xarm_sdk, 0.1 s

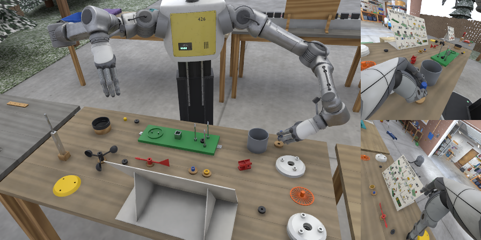R 565 -299 414, 0 0 -100, 97 26 0, 104, tips 9 -10 133, 25 112 135, 6 113 135, -11 113 131. L 483 376 71, -53 -47 -71, -66 75 0, 11, tips 16 -35 134, 26 -62 135, 7 -63 135, -11 -57 131. Base. Camera 1393 -18 847, -80 -5 -59, -1 100 -7
right.set_servo_cartesian([565.4, -299.4, 413.9, -180.0, -0.2, 105.0])
right.set_gripper_position(850)
right.move_thumb(8.7, -10.1, 133.0)
right.move_index(24.9, 112.4, 134.9)
right.move_middle(6.5, 112.8, 135.3)
right.move_ring(-11.4, 113.2, 131.3)
left.set_servo_cartesian([483.3, 376.1, 71.2, 179.8, -44.8, -138.3])
left.set_gripper_position(92)
left.move_thumb(16.1, -35.4, 134.1)
left.move_index(25.8, -62.3, 135.5)
left.move_middle(6.8, -63.4, 135.2)
left.move_ring(-11.2, -56.8, 131.4)
base.move(0.0, 0.0, 0.0)

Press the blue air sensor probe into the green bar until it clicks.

right.set_servo_cartesian([565.6, -299.3, 413.8, -180.0, -0.2, 105.0])
right.move_thumb(8.8, -9.9, 133.1)
right.move_index(24.9, 112.2, 134.9)
right.move_middle(6.5, 112.7, 135.4)
right.move_ring(-11.4, 113.0, 131.4)
left.set_servo_cartesian([482.8, 374.2, 99.3, 179.5, -45.4, -139.6])
left.set_gripper_position(0)
left.move_thumb(17.7, -49.5, 130.0)
left.move_index(23.4, -53.5, 132.7)
left.move_middle(6.6, -59.6, 133.9)
left.move_ring(-11.2, -57.5, 131.4)
